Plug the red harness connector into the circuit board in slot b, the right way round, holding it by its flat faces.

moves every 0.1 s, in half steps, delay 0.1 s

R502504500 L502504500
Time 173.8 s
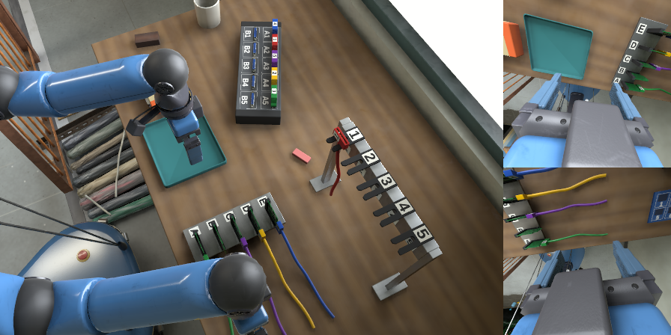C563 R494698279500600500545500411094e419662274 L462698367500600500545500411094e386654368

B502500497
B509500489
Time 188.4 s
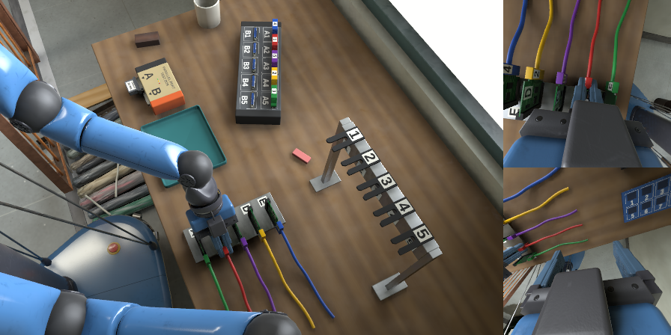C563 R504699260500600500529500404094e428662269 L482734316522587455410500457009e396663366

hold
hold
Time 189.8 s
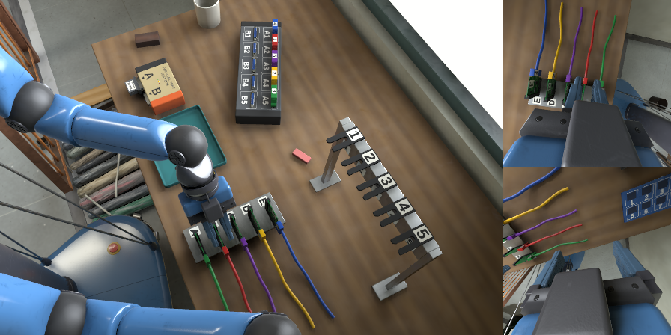C563 R504699260500600500528500404094e428662269 L482710316522587455410501457022e393664367

hold
hold
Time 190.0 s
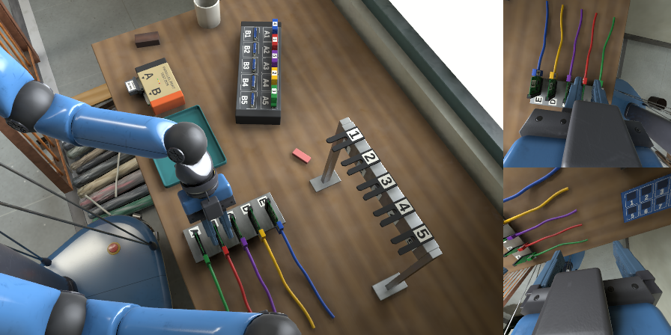C563 R505699260500600500528500404094e428662269 L482709316522587455410501457022e393664367

hold
hold
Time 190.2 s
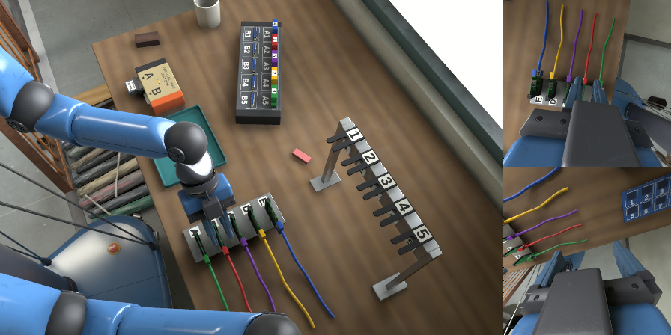C563 R505699260500600500528500404094e428662269 L482709316522587455410500457022e393664367

hold
hold
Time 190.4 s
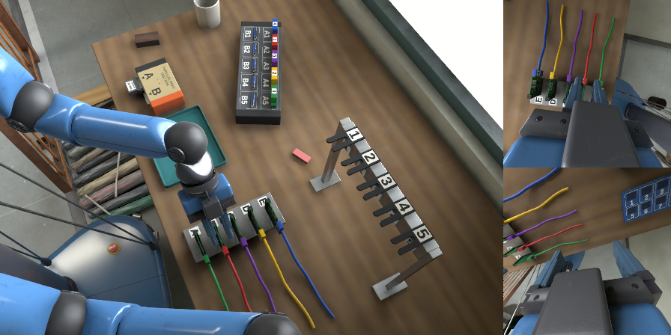C563 R505699260500600500528500404094e428662269 L482709316522587455410500457022e393664367

hold
hold
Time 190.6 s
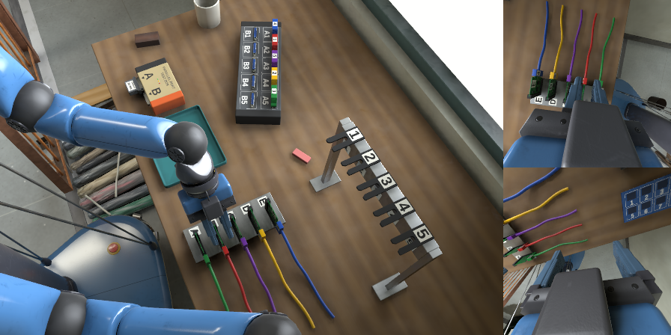C563 R505699260500600500528500404094e428662269 L482709316522587455410500457022e393664367

hold
